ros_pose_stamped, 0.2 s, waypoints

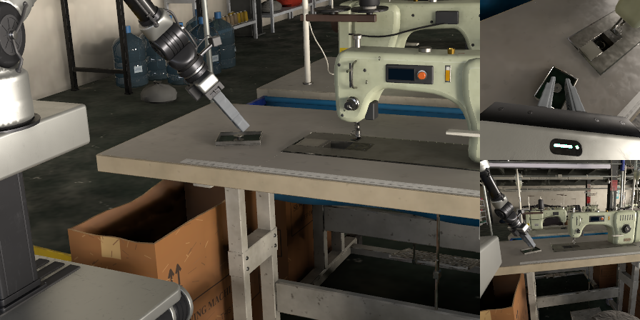R 144 660 805, 41 42 -81, 71 -70 0, 25. Camera 1083 -986 1299, -48 83 -30, 87 48 -6
pose: {position: {x: 0.1445, y: 0.6597, z: 0.8048}, orientation: {x: -0.877, y: -0.367, z: -0.286, w: 0.120}}
gripper: {position: 0.0248}

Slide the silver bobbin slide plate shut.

pose: {position: {x: 0.1988, y: 0.6712, z: 0.8118}, orientation: {x: -0.878, y: -0.365, z: -0.286, w: 0.119}}
gripper: {position: 0.0221}
